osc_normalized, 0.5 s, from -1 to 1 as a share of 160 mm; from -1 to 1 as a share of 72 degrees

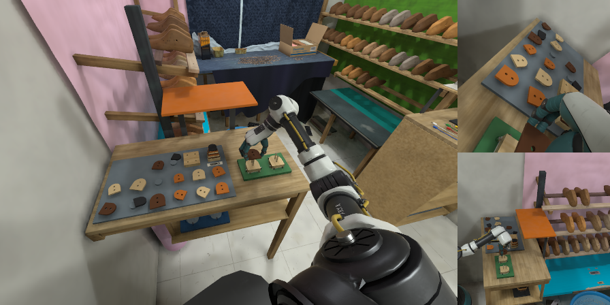R 462 -414 99, 0 0 -100, 34 94 0, 51, tips 16 14 124, 24 79 125, 6 79 125, -10 43 56, -22 42 51. Base. Head -31 44. Camera 62 -49 624, 62 -38 -69, -52 -85 0

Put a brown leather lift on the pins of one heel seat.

[-0.013, -0.006, -0.113, 0.001, 0.001, -0.006, 0.26, 0.000, 0.000, 0.000, 0.000, 0.000, 0.000, 0.000, 0.000, 0.000, 0.000, 0.000, 0.000, 0.000, 0.000, 0.000, 0.000, 0.000, 0.001, 0.000, 0.000]
